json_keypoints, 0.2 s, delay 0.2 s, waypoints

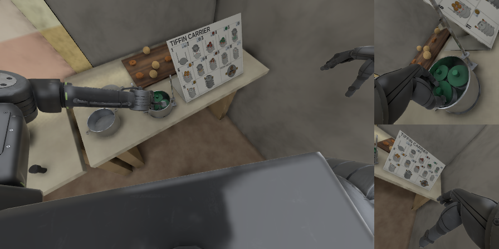R 320 -467 337, 0 0 -100, 100 0 0, 81, tips 13 -11 103, 18 89 104, 3 90 105, -11 90 102, -24 88 86. L 532 83 59, 4 1 -100, -100 5 -4, 15, tips 12 -20 104, 13 -59 105, 5 -37 62, -8 -34 55, -18 -33 50. Base. Camera 112 -13 616, 45 -8 -89, -17 -98 0
{"right": {"points": [320.1, -467.0, 456.7, 269.7, -466.8, 336.7, 370.3, -466.8, 336.6], "thumb": [12.6, -10.5, 103.2], "index": [17.7, 89.0, 104.3], "middle": [3.3, 89.6, 105.3], "ring": [-10.5, 89.9, 102.2], "little": [-23.6, 87.8, 85.8]}, "left": {"points": [527.5, 81.4, 178.9, 514.9, 83.9, 58.3, 549.5, 82.1, 59.7], "thumb": [12.5, -20.5, 103.9], "index": [12.8, -58.9, 105.1], "middle": [5.4, -36.5, 61.9], "ring": [-8.5, -34.0, 55.2], "little": [-18.1, -32.9, 49.6]}, "base": [0.0, 0.0, 0.000]}

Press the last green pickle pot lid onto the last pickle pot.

{"right": {"points": [321.5, -466.3, 456.5, 271.0, -466.1, 336.6, 371.6, -466.1, 336.4]}, "left": {"points": [528.9, 81.6, 164.9, 520.9, 83.8, 44.6, 544.1, 82.3, 45.3], "thumb": [13.5, -30.5, 101.9], "index": [13.8, -48.9, 103.1], "middle": [5.4, -36.5, 58.9], "ring": [-8.5, -34.0, 52.2], "little": [-18.4, -33.7, 48.6]}, "base": [0.4, 0.0, 0.000]}
